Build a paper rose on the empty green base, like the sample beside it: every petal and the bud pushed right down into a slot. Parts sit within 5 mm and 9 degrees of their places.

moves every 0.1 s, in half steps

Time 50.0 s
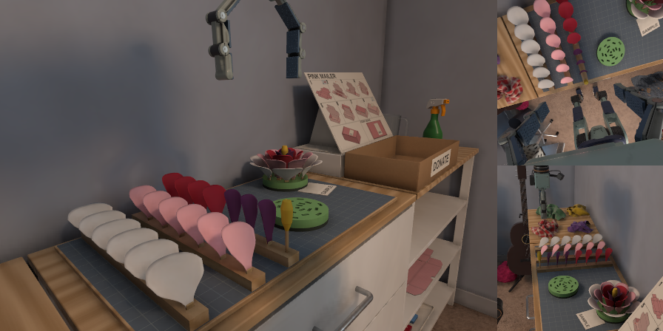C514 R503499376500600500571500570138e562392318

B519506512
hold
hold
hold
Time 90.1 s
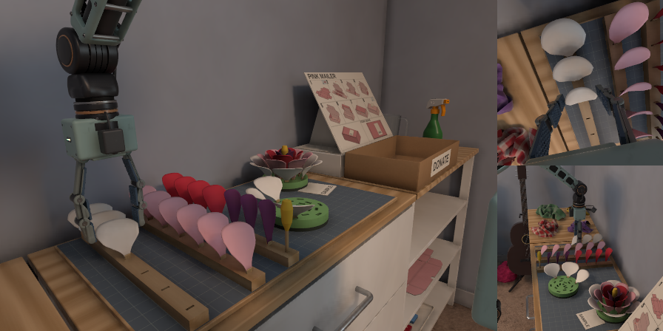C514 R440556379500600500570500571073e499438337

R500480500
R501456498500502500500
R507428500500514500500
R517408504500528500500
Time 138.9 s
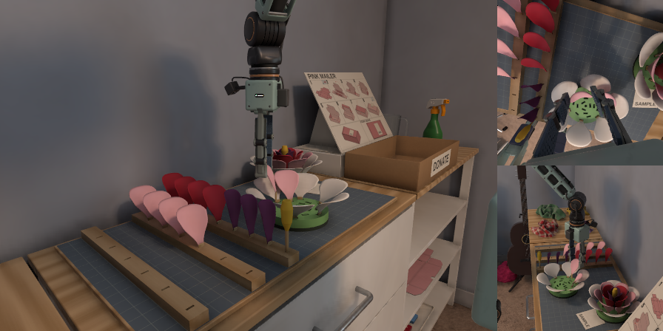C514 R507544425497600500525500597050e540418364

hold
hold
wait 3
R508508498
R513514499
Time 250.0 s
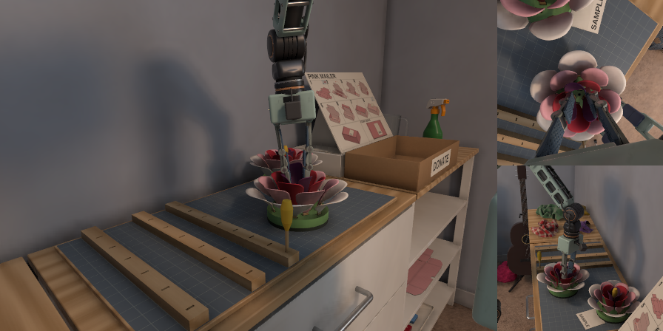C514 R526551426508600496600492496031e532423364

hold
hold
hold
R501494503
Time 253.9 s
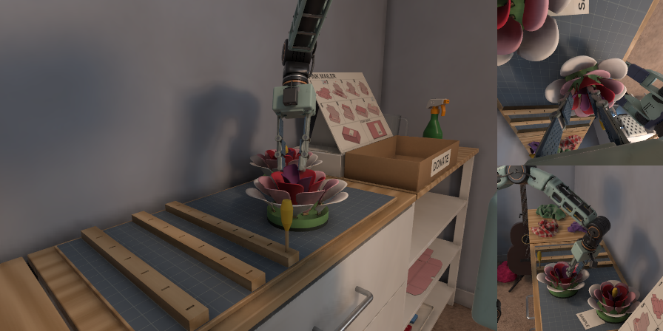C514 R524546433490590457594495466035e542445384

hold
R500500500500500500490
R500498500
R500498500500500500504
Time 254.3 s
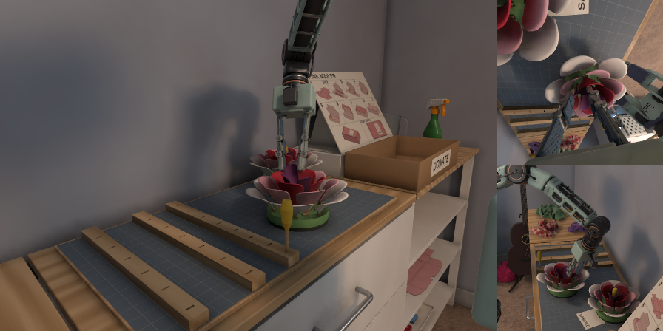C514 R524545433490590457594494466030e542445384

hold
hold
hold
hold
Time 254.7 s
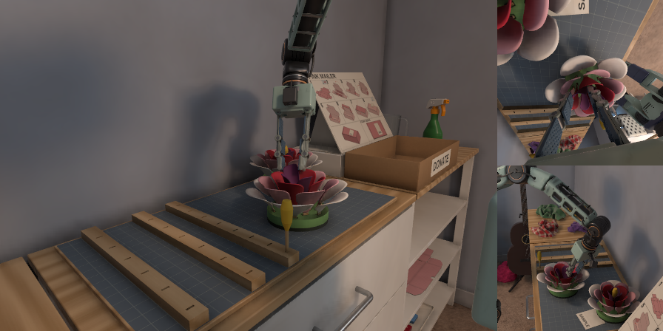C514 R524545433490590457594494466036e542445384

hold
R500500500500500500496
hold
hold
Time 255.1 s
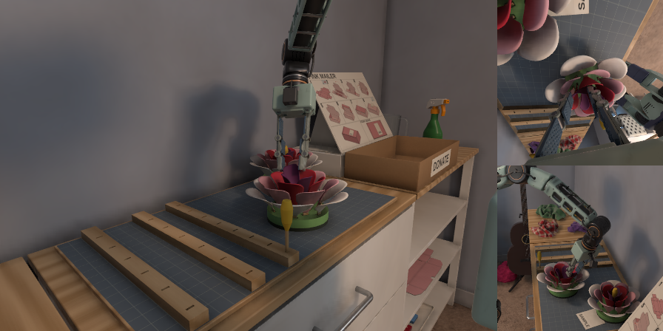C514 R524545433490590457594495466036e542445384

R500498500
hold
R500500500500500500496
R500500500500500500490
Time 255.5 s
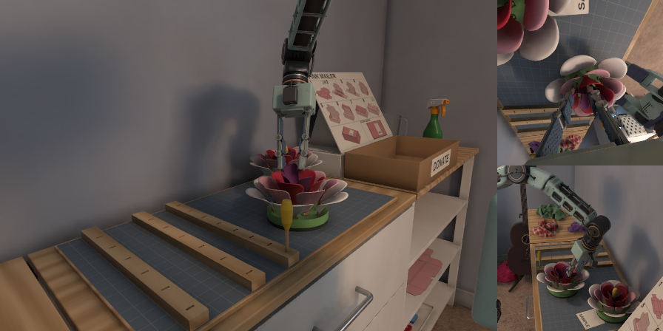C514 R524545433490590457594495466034e542445384

R500500500500500500510
hold
R500498500
R500498500500500500494
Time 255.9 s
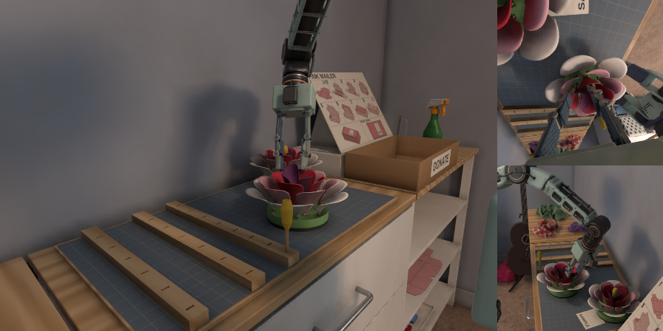C514 R524545433490590457594495466043e542445384

hold
hold
hold
R500500500500500500497
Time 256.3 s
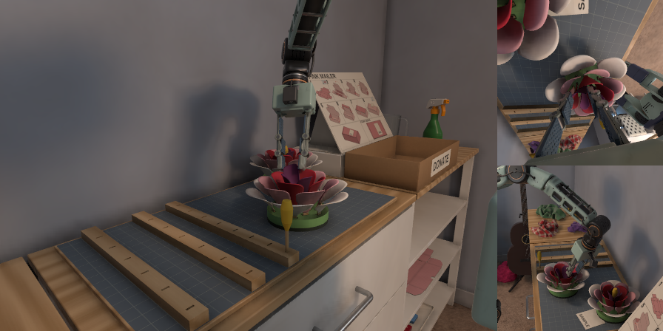C514 R524545433490590457594495466035e542445384

hold
hold
hold
hold
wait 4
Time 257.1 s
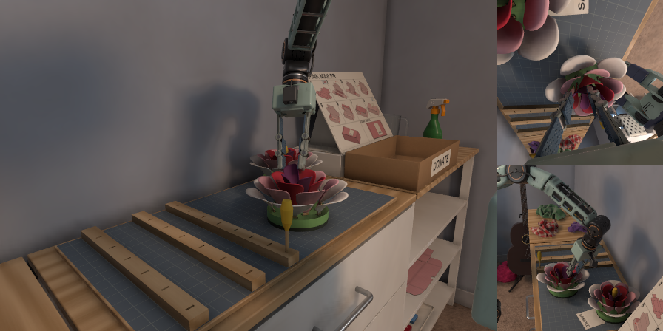C514 R524545433490590457594495466033e542445384

R502498497504506500500
R503496492510512499500
R504494491514516497500
R502492489516518498500
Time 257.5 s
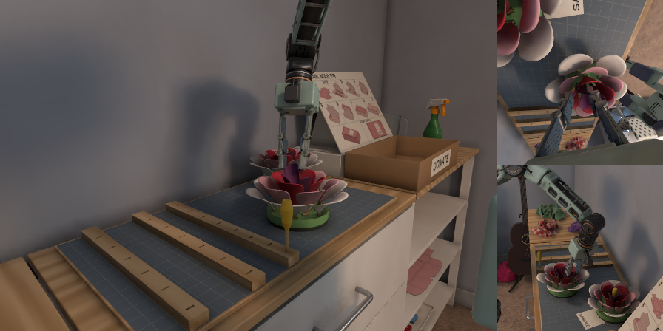C514 R525544432487592464591496458033e542438380

R500494488517520499500
R500494488518520497500
R499496490517518496500
R498498492514516497500
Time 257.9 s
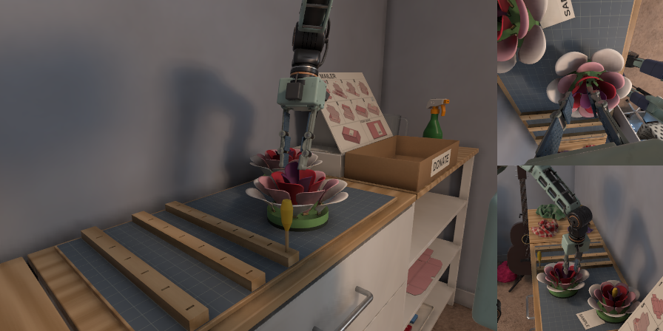C514 R525543430484596477585501447033e541427372

hold
R498500499503502499500
R500502500503500502500
R503502495504502505500
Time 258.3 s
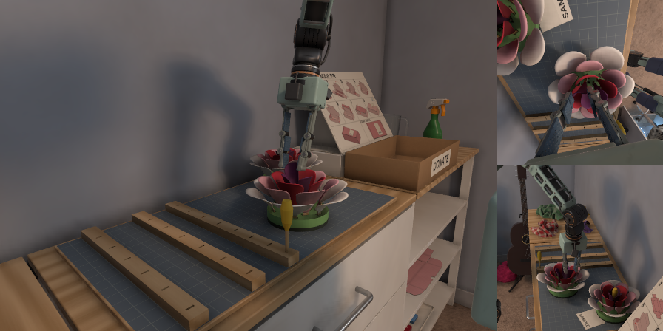C514 R524543429483597483581504442033e541424370

R506502494505502508500
R508504495506500509500
R505502496
hold
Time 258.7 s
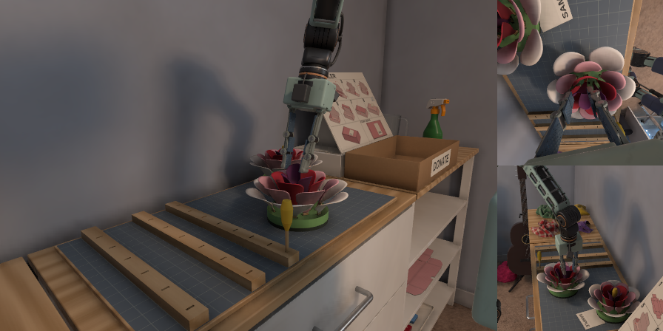C514 R526544428478597487581510442033e544421369

hold
hold
hold
R504502498505502503500
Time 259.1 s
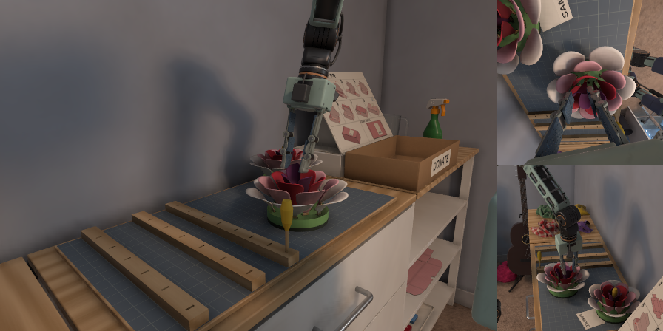C514 R526544428478597487581510442033e544421369

R508504495507502507500
R509502494506502509500
R507504493506502509500
R505508492507500507500
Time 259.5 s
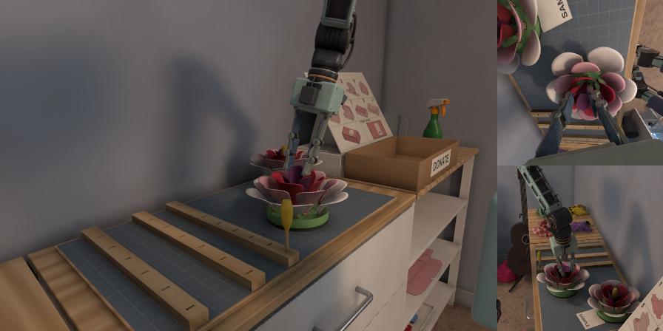C514 R528545426472596493579519441033e548418367

R504508493508500505500
R502508494507500504500
R503508495506500502500
R502506497503500502500
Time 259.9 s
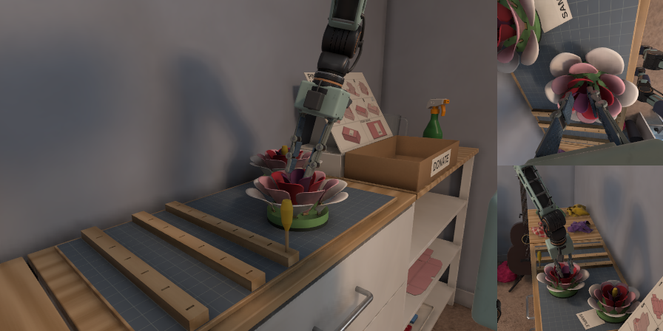C514 R528547425470595498578524442033e550416366

R501506498
hold
hold
hold
R500500500500500500511
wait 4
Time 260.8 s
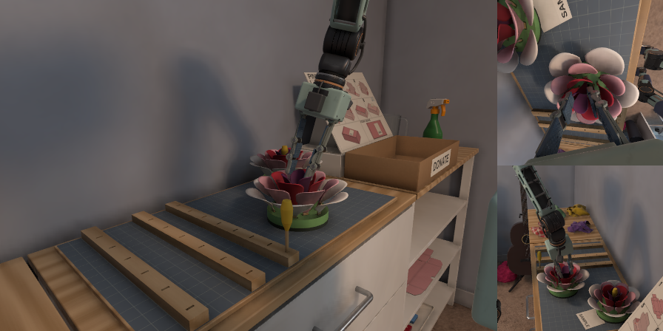C514 R528547425469595498578524442033e551416367

hold
hold
hold
R501498498
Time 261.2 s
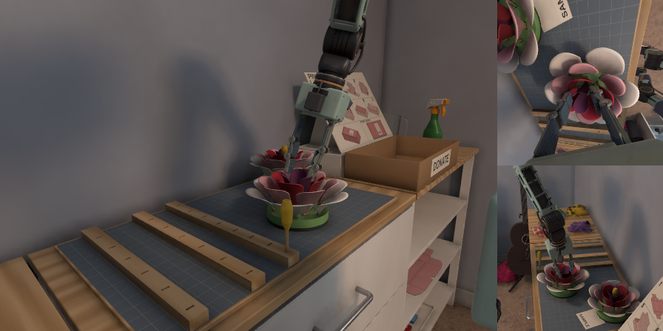C514 R528547425469595498578524442044e551416367

R502482501
R500464500501498498500
R494450480502482497500
R486448455500464493500
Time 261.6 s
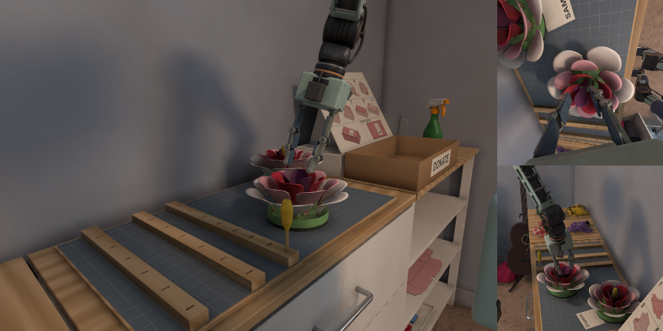C514 R528540423470595497581524447045e551412362

R480462432503446488500
R477484418504434486500
R474494414505426484500
R477498421507426485500
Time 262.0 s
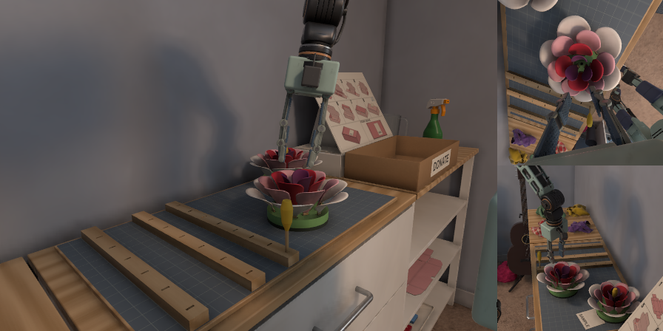C514 R523535407483598490598516490045e548406352

R478500424510426488500
R476500423512426489500
R475500420513428491500
R475502420512432493500
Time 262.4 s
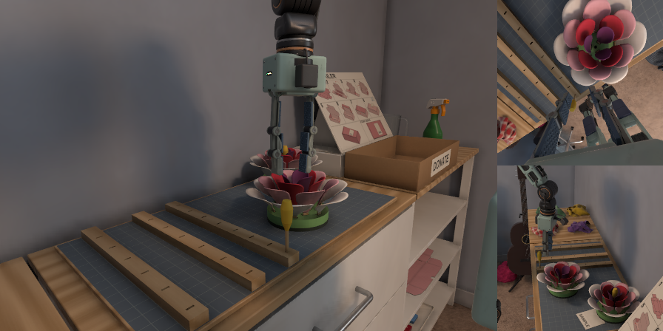C514 R518535390497600494589506545045e546401341

R478506427510446495500
R481508438508462498500
R487510458503478499500
R494510480500490500500
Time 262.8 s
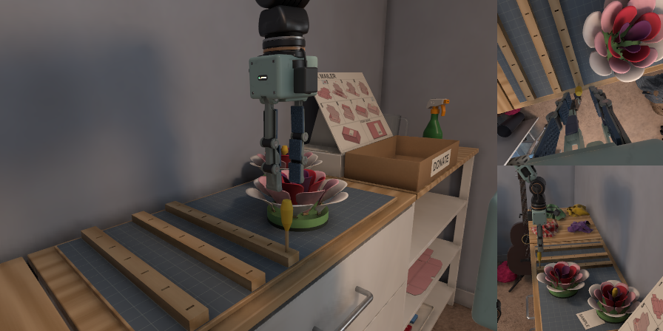C514 R514537376500600500571500570045e546398333

R497508493
R498502499
hold
hold
hold
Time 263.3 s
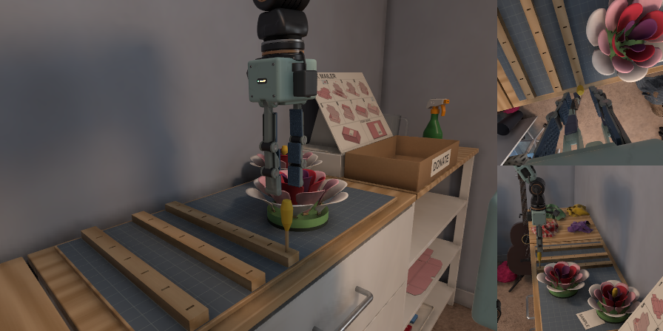C514 R513538376500600500570500571045e546398333

R500522500500500500496
R501542498
R499548497
R500538500
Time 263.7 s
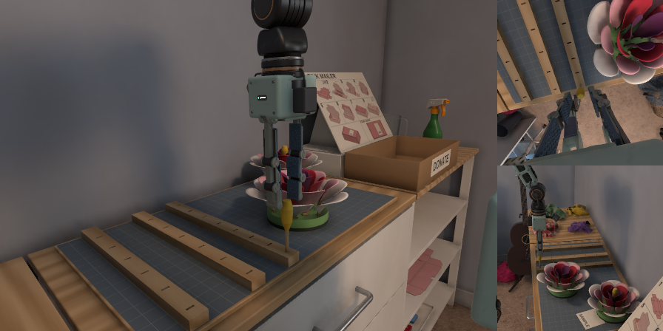C514 R513545376500600500570500571041e542401337

R500524500
R500508500
hold
hold
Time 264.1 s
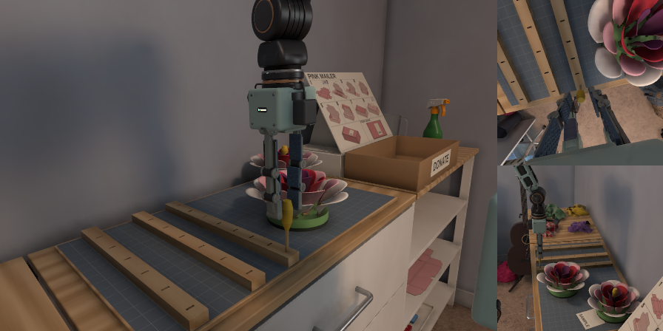C514 R513548375500600500570500571041e540403339

R500500500500500500477
hold
hold
hold
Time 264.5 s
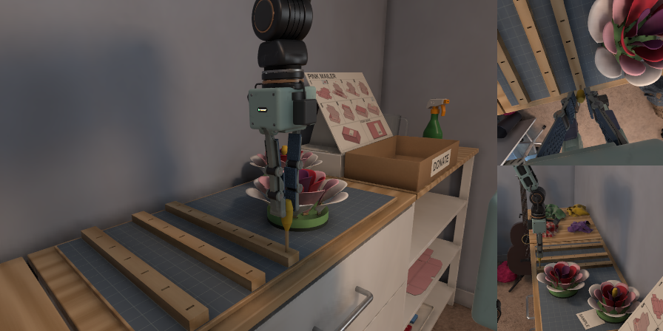C514 R513548375500600500570500571023e540403339

R500500500500500500495
hold
hold
R500498500500500500491
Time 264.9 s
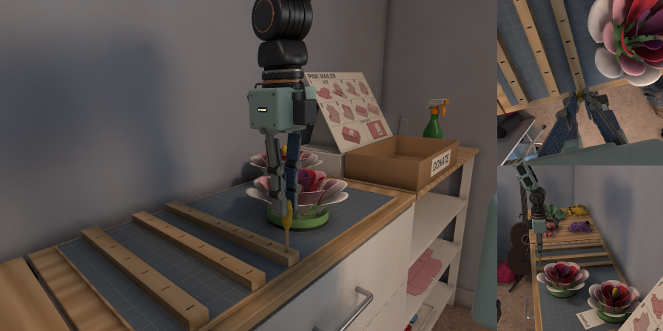C514 R513548375500600500570500571017e540403339

hold
R500498500500500500505
hold
hold
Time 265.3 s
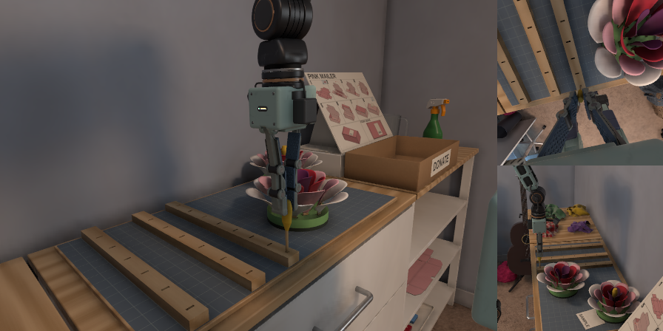C514 R513547375500600500570500571020e541402339

hold
R500500500500500500496
hold
hold
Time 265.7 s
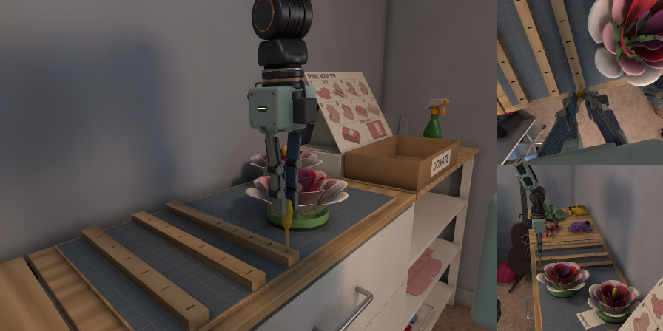C514 R513547375500600500570500571018e541402339

hold
hold
R500498500
hold
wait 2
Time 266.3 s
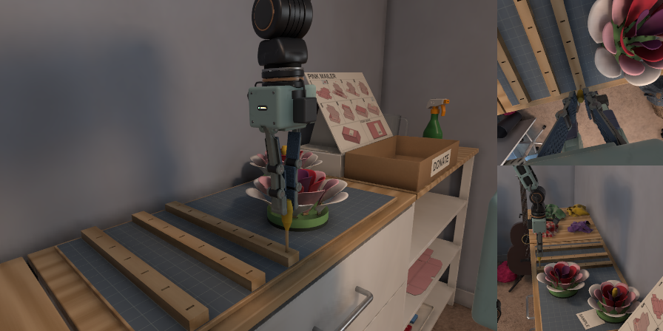C514 R513547375500600500570500571017e541402339

R500480500
R499454502
R501422506500502500500
R504396517500504500500
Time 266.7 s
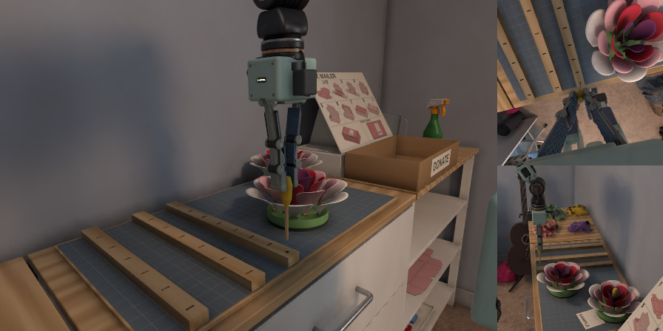C514 R514534376500600500571500571017e546398333

R509392541500506500500
R513402568500508500500
R518432595498510499500
R521458616499510497500
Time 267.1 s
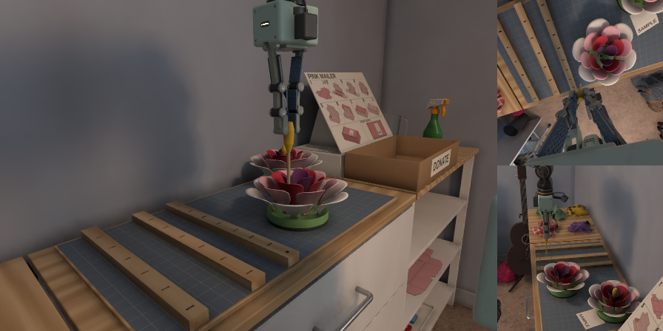C514 R517516393500600500575500566017e554395330

R525484628499510497500e466530564
R524500625500508500500e464536570
R522508607500506500500
R519508586503504499500
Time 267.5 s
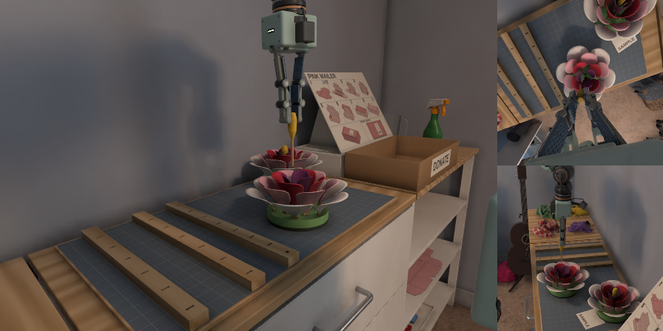C514 R521515415501600498578501562017e547402344

R510510554503502499500
R504512527
R502508508
hold
